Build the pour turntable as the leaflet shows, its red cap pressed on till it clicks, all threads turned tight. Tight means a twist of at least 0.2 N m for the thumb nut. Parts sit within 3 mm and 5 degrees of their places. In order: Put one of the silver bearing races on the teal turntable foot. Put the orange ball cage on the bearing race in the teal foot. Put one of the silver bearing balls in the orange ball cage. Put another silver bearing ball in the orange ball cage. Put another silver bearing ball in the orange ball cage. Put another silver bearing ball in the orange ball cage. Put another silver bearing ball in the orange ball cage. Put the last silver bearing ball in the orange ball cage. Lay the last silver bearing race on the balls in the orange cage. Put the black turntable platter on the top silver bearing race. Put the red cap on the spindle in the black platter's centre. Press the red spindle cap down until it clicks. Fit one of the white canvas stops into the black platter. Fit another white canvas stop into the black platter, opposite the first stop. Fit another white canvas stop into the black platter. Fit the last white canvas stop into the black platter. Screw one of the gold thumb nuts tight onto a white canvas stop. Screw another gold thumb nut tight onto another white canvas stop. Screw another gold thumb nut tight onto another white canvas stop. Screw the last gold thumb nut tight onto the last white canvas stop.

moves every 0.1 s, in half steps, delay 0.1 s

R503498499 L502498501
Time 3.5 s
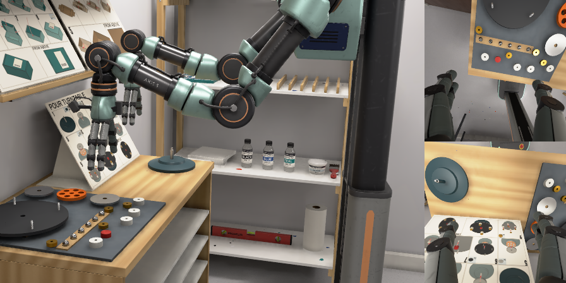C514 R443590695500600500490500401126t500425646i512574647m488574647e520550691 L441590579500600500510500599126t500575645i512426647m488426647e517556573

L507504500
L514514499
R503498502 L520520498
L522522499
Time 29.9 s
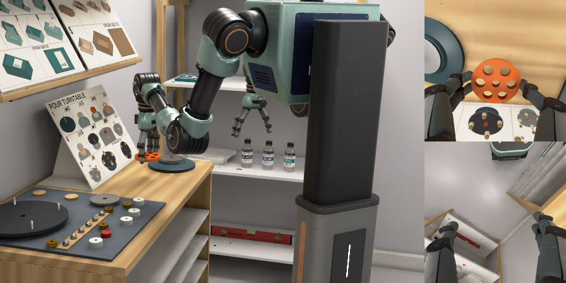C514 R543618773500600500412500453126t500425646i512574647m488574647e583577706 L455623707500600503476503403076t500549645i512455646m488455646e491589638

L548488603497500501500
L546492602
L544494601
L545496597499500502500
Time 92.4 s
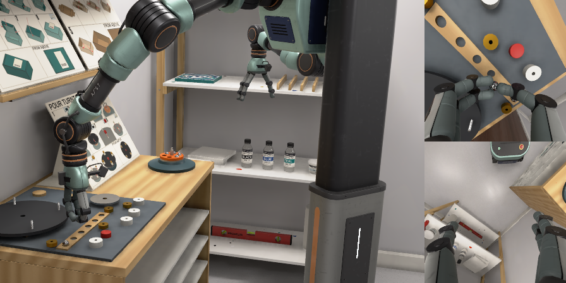C514 R548588798500600500414500449126t500425646i512574647m488574647e591548734 L425633587506600496554493416004t500512629i512489631m488491630e468511579

L529488604498490496500
L530488606499490497500
L529488604498490499500i500506497
L530490602500490500500t500497499i500505497m500501500
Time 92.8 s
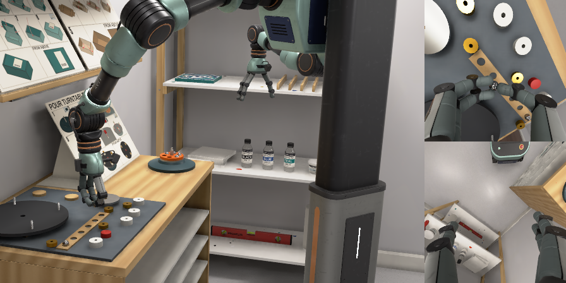C514 R547588798500600500414500449126t500425646i512574647m488574647e591548734 L431632609508599494560490421003t500512629i512489631m488493630e467512581

L531490605500490500500
L531490605501490503500m500499500
L531488605501490503500
L530488606501490503500
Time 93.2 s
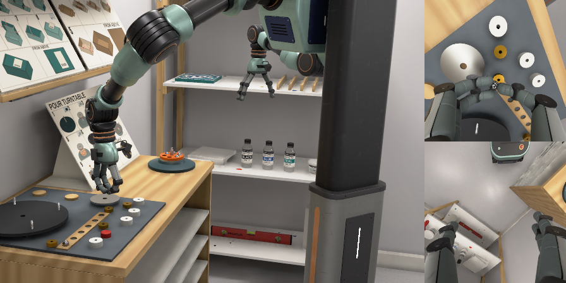C514 R547588798500600500414500449126t500425646i512574647m488574647e591548734 L436630630508600495566491425004t500512629i512489632m488492630e471523583

L530488606501490503500
L530490606501490503500
L531490605502490504500m500502499
L531490605502492504500
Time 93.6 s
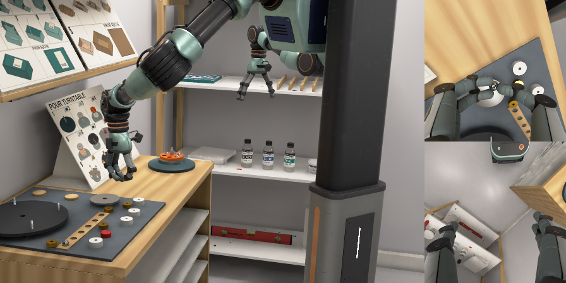C514 R547588798500600500414500449126t500425646i512574647m488574647e591548734 L442628653506600496571493430004t500511629i512489631m488491630e478541592

L531490605502492504500
L531490605501490503500
L531488607501490503500
L529488604502490504500
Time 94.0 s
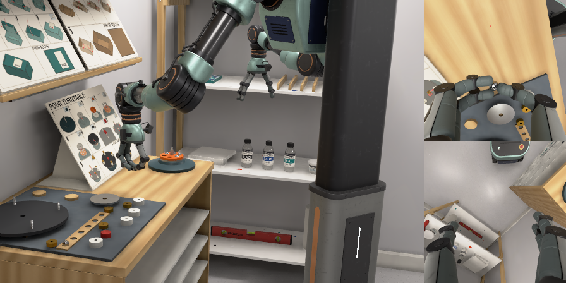C514 R548588798500600500414500449126t500425646i512574647m488574647e591548734 L448626675505600497576494435004t500511629i512489631m488491630e487556610

L529490604502490504500
L532490603502490504500
L532490603502490504500
L529490604502492504500
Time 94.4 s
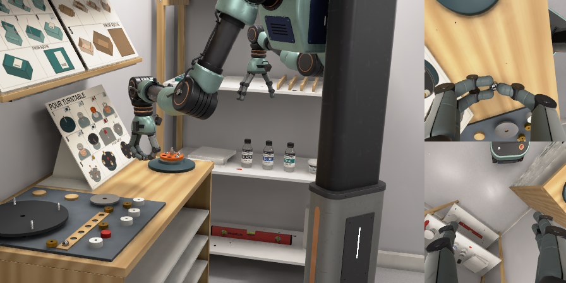C514 R548588798500600500414500449126t500425646i512574647m488574647e591548734 L453625697502600499580497440004t500511629i512489631m488491630e495563630

L529490604501492503500
L529490604501490503500t500498499i500506496
L529492604502490504500
L529494604502490504500
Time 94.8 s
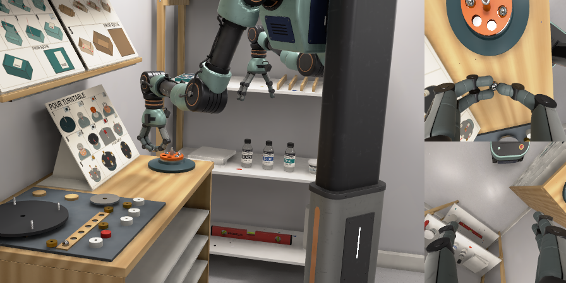C514 R548588798500600500414500449126t500425646i512574647m488574647e591548733 L459623719501600499584499446004t500512629i512489631m488491630e501563652

L529494596501490503500
L527494591502492501500
L519498562502494501500t500497499i500507496m500503499
L511500537t500496499
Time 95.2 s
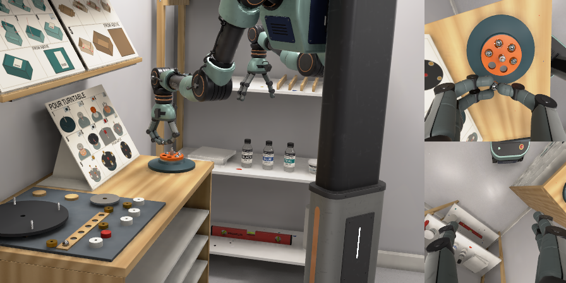C514 R548588798500600500414500449126t500425646i512574647m488574647e591548733 L464623737500600500587500451004t500512629i512489631m488491630e504558668

L506500513
hold
Li500507495
hold
